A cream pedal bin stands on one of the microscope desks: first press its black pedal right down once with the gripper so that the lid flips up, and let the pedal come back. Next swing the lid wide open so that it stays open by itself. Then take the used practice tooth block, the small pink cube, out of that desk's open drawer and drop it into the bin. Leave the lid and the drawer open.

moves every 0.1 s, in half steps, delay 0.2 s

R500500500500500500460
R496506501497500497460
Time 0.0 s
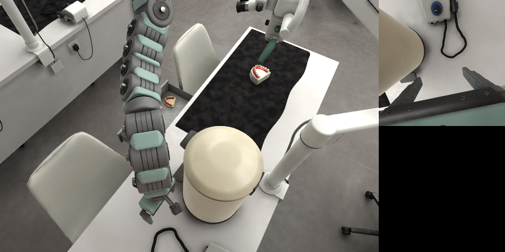C558 R487714299500600500447500415110e476633352

R490518505495498490460
R478536514491498482500
R475548517486496474500
R468556525483494469460
R470558526482496466460
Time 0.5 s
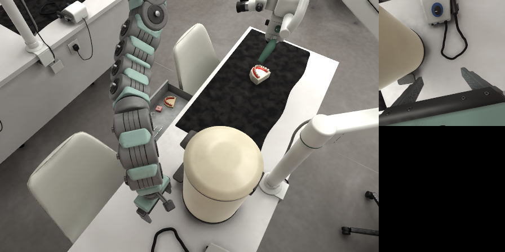C558 R484720300511599494449500414094e462640358

R471554522483496469460
R472552520483496471460
R476542515485498476460
R480534516490498482460
R490516503491500488460
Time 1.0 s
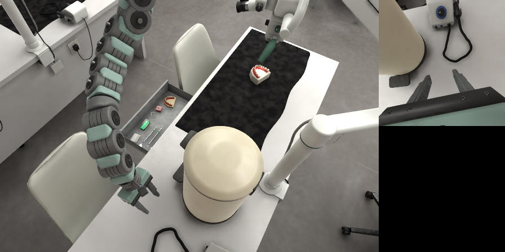C558 R476734306536592482452501412050e441655373

R497506501496500494460
hold
R500500500
hold
hold
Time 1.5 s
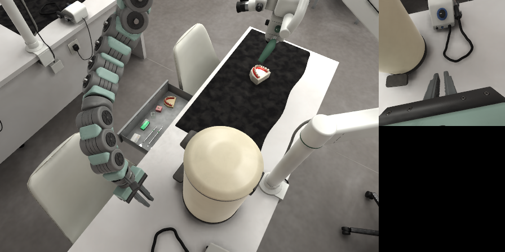C558 R475736307541589478453500412005e438657376

hold
B501503498
B503510493
B505521485
B508532478
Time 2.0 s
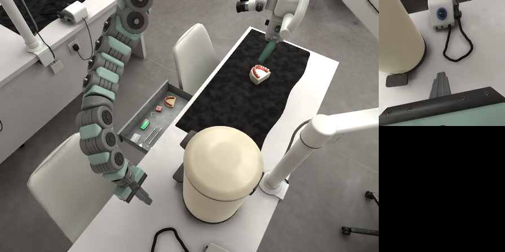C558 R475736308540589478452500412000e438657377

B511541471
B514548466
B516554461
B518559458
B518563456
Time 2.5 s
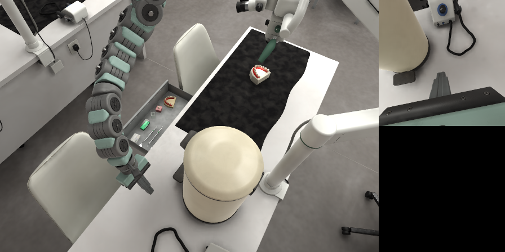C558 R476736320538589474442500418000e448657393

B519564455
B519563455
B518561456
B516557459
B515551463
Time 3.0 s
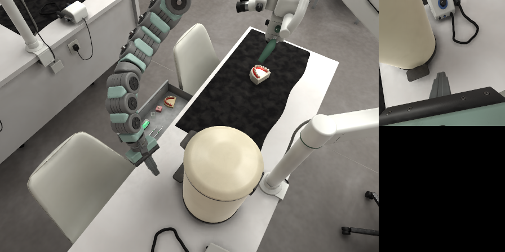C558 R481736338533589468429500429000e465657415

B513544468
B510536474
B507527481
B505517489
B502506496
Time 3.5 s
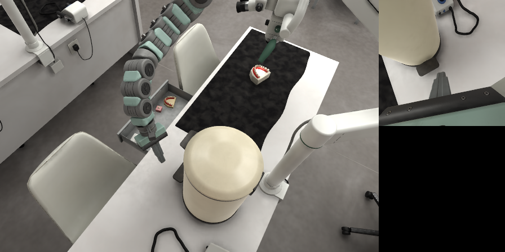C558 R485736350529589464422500438000e478657428

hold
hold
hold
hold
hold
R522508499498502499500
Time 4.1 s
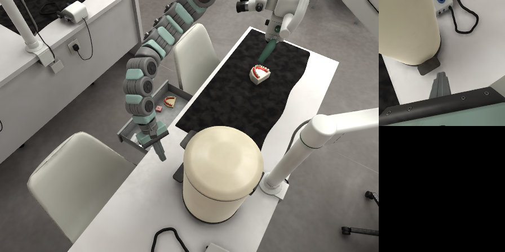C558 R485736350528589464421500438000e479657429

R546520497496506499500
R568536494497508497500
R574546490497508497500
R567550490497508497500
R548548489496506499500
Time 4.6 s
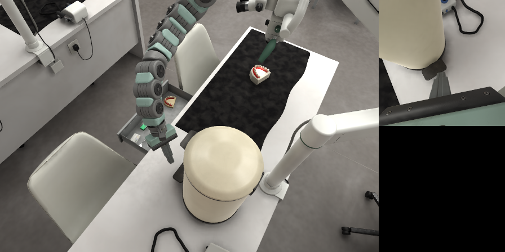C558 R497743349528588461419500442000e486663430

R530544493
R519540494497502501500
R508530496
R504524499
R499522502
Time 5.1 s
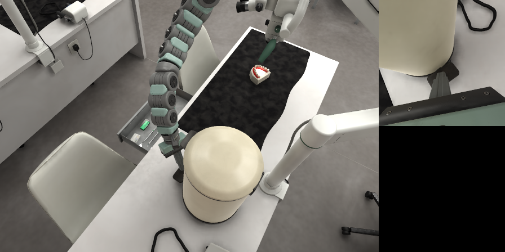C558 R506754347528587458417500444000e494669428

R498520499
R498520499
R498528499
R498532499
R498532499
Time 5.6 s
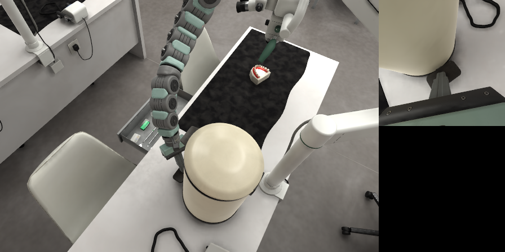C558 R506758347528587458417500444000e495670427

R498532499
R498528499
R498520499
hold
R496506501
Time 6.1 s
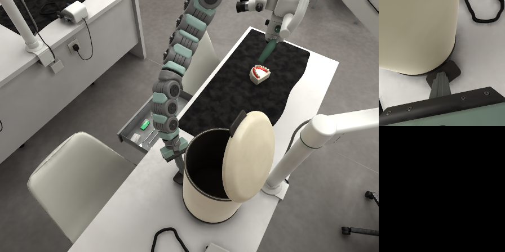C558 R506764347528586458417500444000e497671424

hold
hold
R496486501
R496466501500500500500
R497444501499498497500
R498426499496494494500
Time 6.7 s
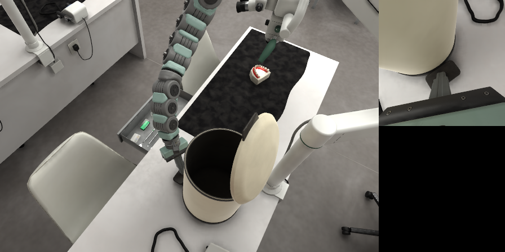C558 R505761347528587458417500445000e496671426

R497410501493490491500
R497396503490484486500
R499386502487480483500
R500382500484478480500
R503382497480476478500
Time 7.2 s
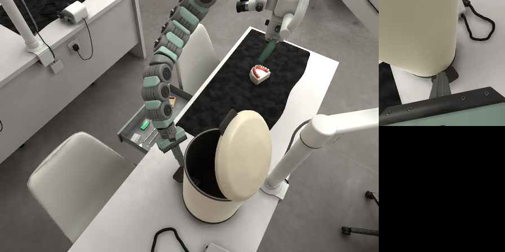C558 R505737348539581456423502436000e485665434

R505382493477474475500
R509382493476476477500
R512384491478478479500
R515390493483482481500
R513396492488488485500e474470491
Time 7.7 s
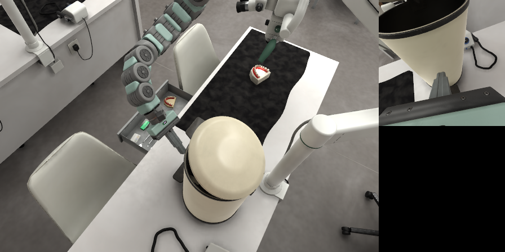C558 R507707347561563452437501422000e476659436

R508410494492492493500
R507426498495496496500
R504432499498498495500
R502434501498500493500
R506418496494502492500
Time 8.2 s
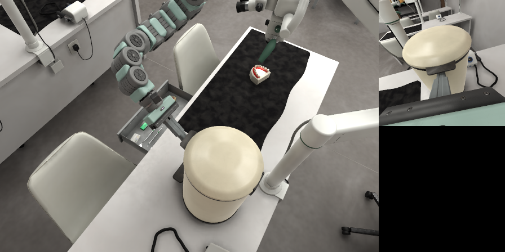C558 R509684345567556451442500419000e471652434

R513404492493504491500
R519398488491504488500
R527398484491504488500
R536402476491504488500
R540406471491506488500e503474480
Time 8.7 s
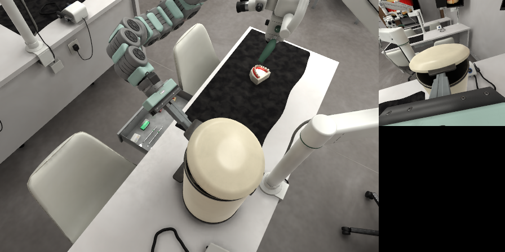C558 R512660343570548446439499421000e468646433

R547410468491506488500e507474475
R556418467491504488500
R563424460491504488500
R566430457491506488500
R571438455491506490500
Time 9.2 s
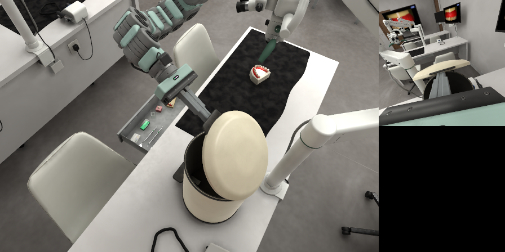C558 R525638334571537440435500424000e471639426

R574444452491506490500
R577452450491506490500
R579460449491506490500
R582468446491506490500e554494460
R582476446491506490500
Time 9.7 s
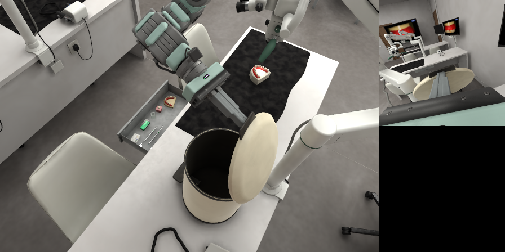C558 R545624322570527434432500427000e483637414

R573486454492504493500
R561492460494504494500
R545498469495504496500
R531500479495504496500
R514502490
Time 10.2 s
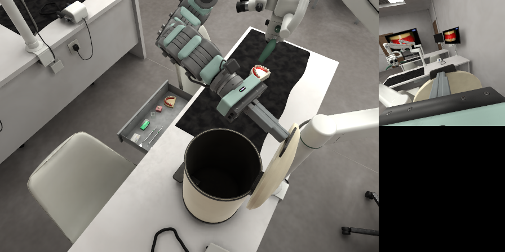C558 R563620310570518431429500429000e496637405

R503502497
hold
hold
R483510519501500503500
R465522541502500505500
R447536562506500508500
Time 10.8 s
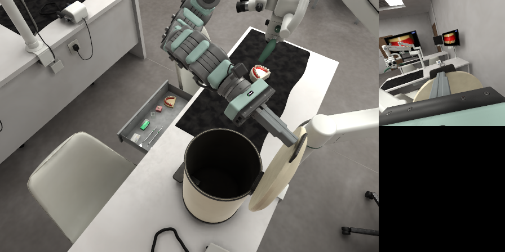C558 R564620309569516430429500430000e497638406

R438544576505498510500
R429548581504496512500e439514578
R427550581505496510500e443514580
R430554579507496511500
R430558579507496511500
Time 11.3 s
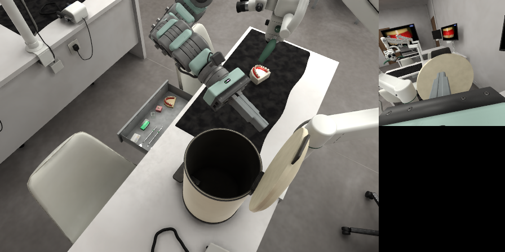C558 R549630327567525430429496430000e483641425

R431558577506496513500
R432562580506494513540
R434564579506494513540
R433564576506496513540e476514574
R435568577508496513540
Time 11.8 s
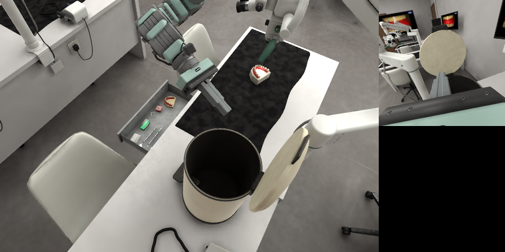C558 R531645348566535434431492428000e475648446

R435570577508496513540
R439574576510494514540
R440574574509494516535
R442576575509494516500e491504562
R444578576509494516500
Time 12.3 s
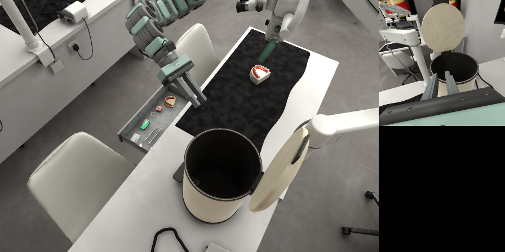C558 R515663368563547439435489425029e473651465

R444582576511494517500
R448582575510494518500
R449582573510494518500
R451582574510494518500
R452584572510494518500
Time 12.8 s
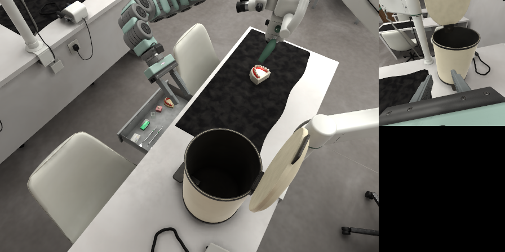C558 R501684387558561446440486421051e473653480

R455586575512494519500e501492545
R455588575514494520500
R459588575514494520500
R462588572512494519500
R460588571514494522500
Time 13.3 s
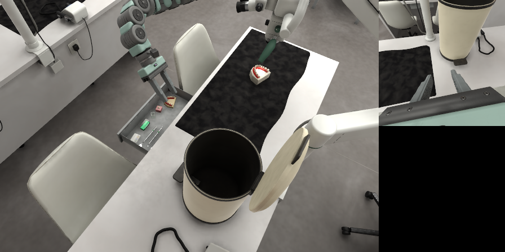C558 R489707407549575455447485416051e474652491

R460590571514494522500e520512522
R464592572515494522500e525518519
R470592574515494522500e519512519
R469592572515492522500
R469594572517492523500
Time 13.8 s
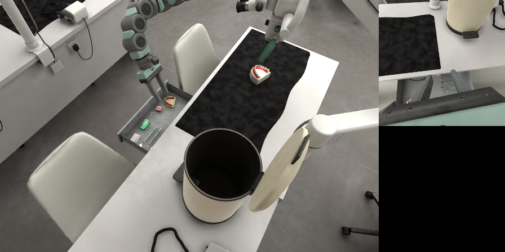C558 R479731426537587468455486412051e479656497

R472594573517494523500
R476594570517492525500
R476594570519492526500
R481592567519492526500
R486588563519492526500
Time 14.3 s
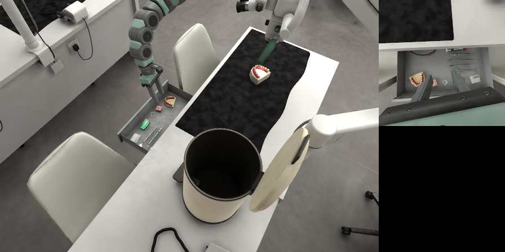C558 R472756445521596483464492407051e482661500

R492570548516494520500
R497546533514494515500
R499522515
hold
hold
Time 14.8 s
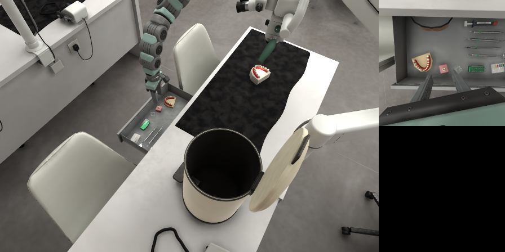C558 R469774458505600498471500404051e485667499

hold
hold
R500520494500500500493
R498542487499498502500
R499558485
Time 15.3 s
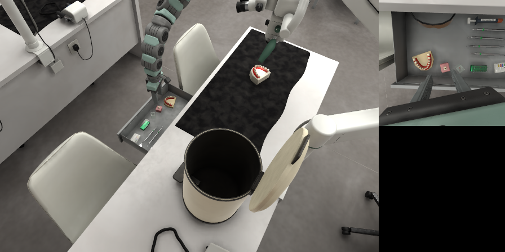C558 R469776458504600498471500404051e486668498

R500566489502498501500
R500562494502498501500
R502550494
R504540501
R501532503
